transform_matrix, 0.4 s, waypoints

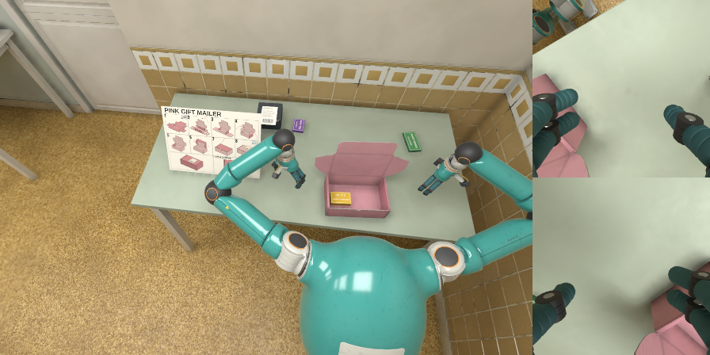R 423 -278 159, 13 3 -99, -74 66 -8, 83, tips 0 -51 145, 12 50 146, -12 49 146. L 394 263 172, -1 -9 -100, 53 85 -8, 77, tips 0 48 146, 12 -46 147, -12 -46 147. Base. Camera -196 262 1174, 50 7 -86, 9 -100 -3
right matrix: -0.655 -0.745 0.130 0.423 -0.748 0.663 0.027 -0.278 -0.106 -0.080 -0.991 0.159; gripper: 0.083; thumb: 0.000 -0.051 0.145; index: 0.012 0.050 0.146; middle: -0.012 0.049 0.146
left matrix: -0.850 0.527 -0.006 0.394 0.525 0.846 -0.095 0.263 -0.045 -0.083 -0.996 0.172; gripper: 0.077; thumb: 0.000 0.048 0.146; index: 0.012 -0.046 0.147; middle: -0.012 -0.046 0.147
base: 0.000 0.000 0.000

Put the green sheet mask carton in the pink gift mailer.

right matrix: -0.802 -0.570 0.178 0.510 -0.576 0.817 0.022 -0.334 -0.157 -0.085 -0.984 0.158; gripper: 0.084; middle: -0.012 0.050 0.146
left matrix: -0.850 0.527 -0.006 0.394 0.525 0.846 -0.093 0.263 -0.044 -0.083 -0.996 0.172; thumb: 0.000 0.047 0.146; index: 0.012 -0.047 0.147
